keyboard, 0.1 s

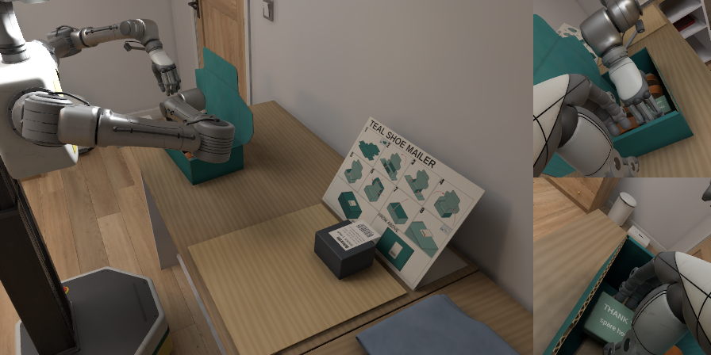R -317 809 1384, 0 100 0, -52 0 85, 50, tips 13 16 134, 25 82 135, 7 83 135, -11 82 132. L -383 662 1524, 6 100 -7, -66 9 74, 35, tips 14 -25 134, 25 -76 135, 6 -77 135, -11 -77 131. Base. Camera 857, 0 57 82, 100 0 0

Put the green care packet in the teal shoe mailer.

R> f4 w1 x15 thumb 0 -3 1 index 0 2 1
